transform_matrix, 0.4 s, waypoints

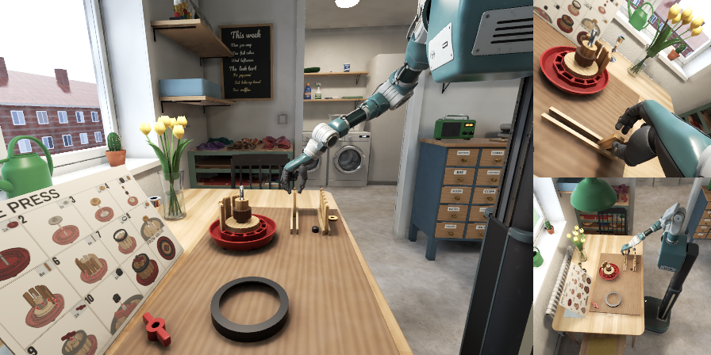R 439 -268 866, 0 1 -100, 98 19 0, 20, tips 15 29 124, 24 64 125, 6 65 126, -10 40 66, -21 39 59. Base. Camera 254 612 1136, 31 -92 -24, -95 -31 -1
matrix: -0.195 0.981 -0.001 0.439 0.981 0.195 0.013 -0.268 0.013 0.002 -1.000 0.866; gripper: 0.020; thumb: 0.015 0.029 0.124; index: 0.024 0.064 0.125; middle: 0.006 0.065 0.126; ring: -0.010 0.040 0.066; little: -0.021 0.039 0.059
base: 0.000 0.000 0.000

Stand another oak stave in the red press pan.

matrix: -0.195 0.981 0.000 0.439 0.981 0.195 0.012 -0.268 0.012 0.003 -1.000 0.855; gripper: 0.018; thumb: 0.015 0.031 0.124; index: 0.024 0.061 0.125; middle: 0.006 0.062 0.126; ring: -0.010 0.040 0.065; little: -0.021 0.039 0.058
